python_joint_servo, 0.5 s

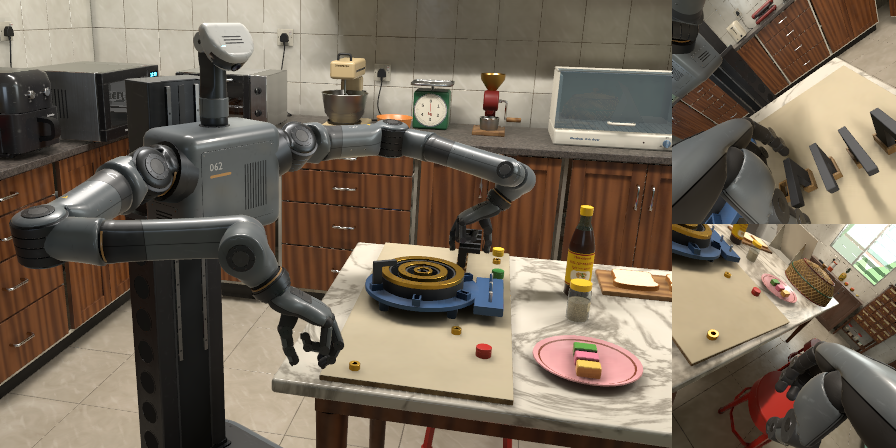R joints 32 78 -31 116 85 -56 -4, 564 -250 123, 0 0 -100, 71 70 0, 30, tips 17 23 123, 26 70 125, 6 70 124, -13 40 66. L joints 42 85 -48 76 115 -112 -141, 425 534 86, 0 0 -100, 81 59 0, 47, tips 17 -3 124, 28 -90 126, 6 -44 75, -13 -40 67. Torso joints 559. Base. Camera 1270 -1042 681, -61 74 -29, 77 64 2
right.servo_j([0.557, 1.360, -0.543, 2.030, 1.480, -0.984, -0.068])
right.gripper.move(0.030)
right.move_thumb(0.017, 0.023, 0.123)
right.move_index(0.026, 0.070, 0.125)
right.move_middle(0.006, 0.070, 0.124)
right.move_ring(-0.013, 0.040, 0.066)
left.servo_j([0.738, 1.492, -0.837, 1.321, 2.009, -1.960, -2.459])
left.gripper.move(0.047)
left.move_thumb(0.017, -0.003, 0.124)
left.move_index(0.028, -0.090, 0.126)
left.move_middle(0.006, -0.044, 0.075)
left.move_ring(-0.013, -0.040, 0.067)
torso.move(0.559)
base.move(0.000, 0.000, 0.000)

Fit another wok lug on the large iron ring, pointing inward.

right.gripper.move(0.031)
right.move_thumb(0.016, 0.023, 0.123)
right.move_ring(-0.013, 0.040, 0.067)
left.servo_j([0.728, 1.482, -0.840, 1.317, 2.001, -1.946, -2.464])
left.gripper.move(0.019)
left.move_thumb(0.017, -0.009, 0.124)
left.move_index(0.027, -0.079, 0.126)
left.move_middle(0.006, -0.044, 0.074)
left.move_ring(-0.013, -0.040, 0.066)
